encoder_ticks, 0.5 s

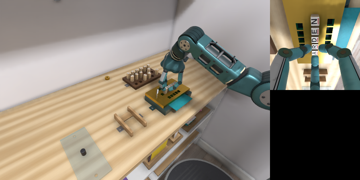R joints -16 -1 115 -20 -83 -140, 412 70 880, -2 10 -99, -90 43 6, 19, tips 0 -17 153, 16 9 153, -16 9 152. Torso joints 744. Base. Camera 95 487 1261, 62 -47 -63, -58 -81 2
1869,2038,3362,1820,1100,451,19,0,-17,153,16,9,153,-16,9,152,744,0,0,2048

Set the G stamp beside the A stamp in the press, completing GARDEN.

1886,2101,3351,1836,1060,425,22,0,-19,153,16,9,153,-17,9,152,744,0,0,2048
